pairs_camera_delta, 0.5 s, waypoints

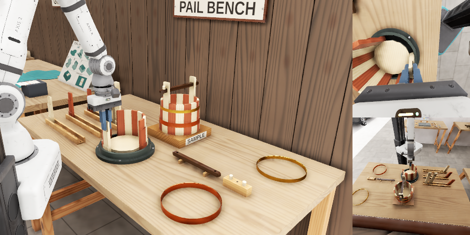R -254 31 1129, -1 94 35, -73 23 -64, 9. Base. Camera 547, 1 -94 -35

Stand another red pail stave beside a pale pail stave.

position x=+0 y=+0 z=+0 rotation rx=+0.3 ry=+0.1 rz=-0.3 grip=+19 | base forward=+0 left=+0 turn_left=+0.0
